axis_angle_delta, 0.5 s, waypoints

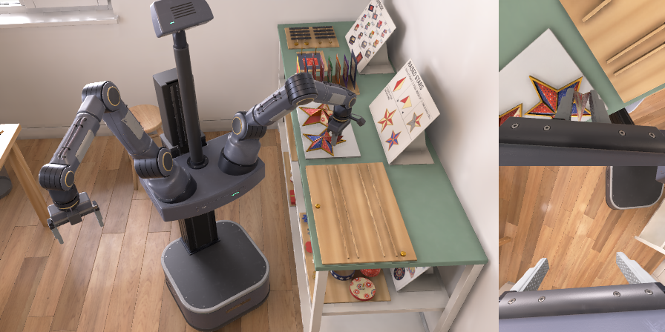R 284 -515 292, 0 0 -100, 0 100 0, 110. L 197 537 97, -6 -3 -100, 36 -93 1, 25. Base. Camera 1306 -501 1355, -64 36 -68, 51 86 -3

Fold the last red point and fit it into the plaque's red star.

right position: 0.0 0.0 0.0; rotation: -0.99 -0.02 -0.17 0.1
left position: -14.5 5.0 0.0; rotation: 0.12 -0.11 0.99 43.8; gripper: 1.9
base: 0.0 0.0 0.0
